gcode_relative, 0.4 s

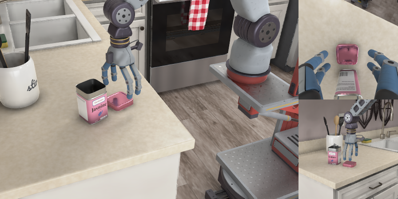R 814 23 66, 0 0 -100, -38 93 0, 100, tips 19 -58 147, 18 58 147, -18 59 146, -18 -57 146. Camera 1098 917 626, -33 -77 -55, -92 39 1

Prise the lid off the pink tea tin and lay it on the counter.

G91 G1 X-38.3 Y-1.2 Z61.3 A0.0 B0.0 C0.0 S100.7
